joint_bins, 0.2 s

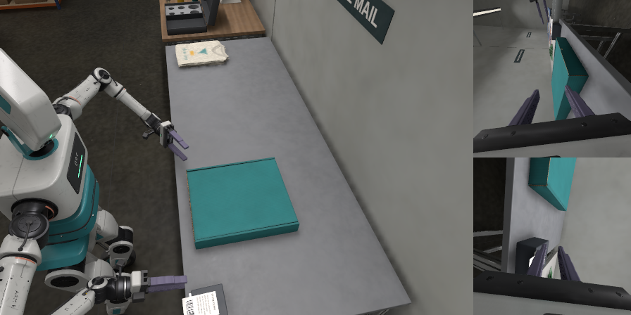R joints 66 94 -120 138 -48 -52 30, 424 -354 128, 95 2 -32, 32 1 95, 30. L joints 79 71 -127 92 -143 -50 130, 489 241 120, 52 -85 -10, -20 0 -98, 67. Torso joints 376. Base. Camera 517 -763 1181, 14 65 -75, 98 -20 1

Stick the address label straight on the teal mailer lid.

127 132 127 126 120 131 134 59 128 128 128 128 128 128 128 133 128 128 128 128
